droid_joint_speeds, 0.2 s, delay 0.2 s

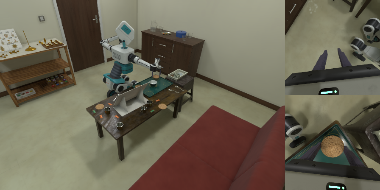R joints 39 84 -47 121 82 -86 -9, 345 -390 41, 0 0 -100, 70 -71 0, 98. L joints 108 90 -82 129 108 -95 -3, 335 330 219, 18 -19 -97, -71 -71 0, 45. Torso joints 26. Base. Camera -1298 -1760 1245, 57 57 -59, 72 -70 2

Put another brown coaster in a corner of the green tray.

[-0.02, -0.01, -0.02, -0.02, -0.02, 0.02, -0.01, 0.12, 0.00, 0.00, 0.00, 0.00, 0.00, 0.00, 0.00, 0.65, 0.000, 0.000, 0.000, 0.00]
